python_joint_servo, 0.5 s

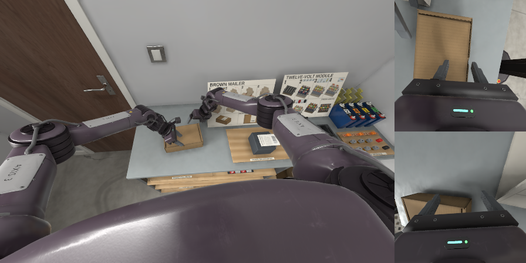R joints 66 19 -97 44 -44 7 114, 635 -115 68, 20 34 -92, 6 -94 -33, 100. L joints 71 22 -107 71 -43 12 50, 502 5 97, -7 -47 -88, -100 2 6, 54. Torso joints 883. Base. Head -12 58. Camera 126 -14 779, 51 -11 -85, -21 -98 0
right.servo_j([1.146, 0.335, -1.685, 0.774, -0.766, 0.125, 1.988])
right.gripper.move(0.100)
left.servo_j([1.247, 0.386, -1.860, 1.242, -0.756, 0.214, 0.868])
left.gripper.move(0.054)
torso.move(0.883)
base.move(0.000, 0.000, 0.000)
head.move(-0.211, 1.012)

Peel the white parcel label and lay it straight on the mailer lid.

right.servo_j([1.314, 0.699, -1.699, 1.354, -0.963, -0.023, 1.970])
right.gripper.move(0.041)
left.servo_j([1.317, 0.410, -1.941, 1.082, -0.592, 0.457, 0.365])
left.gripper.move(0.014)
